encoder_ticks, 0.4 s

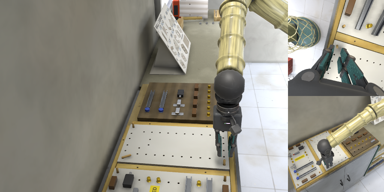R joints 127 22 64 113 -61 -69 -4, 603 57 92, 0 0 -100, 99 -14 0, 21. Torso joints 546. Base. Camera 770 837 777, 8 -85 -52, -100 -4 -9
3490,2294,2779,3334,1353,1263,2004,21,546,0,0,2048

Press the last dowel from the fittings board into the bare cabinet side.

3517,2412,2747,3409,1330,1245,1963,21,546,0,0,2048
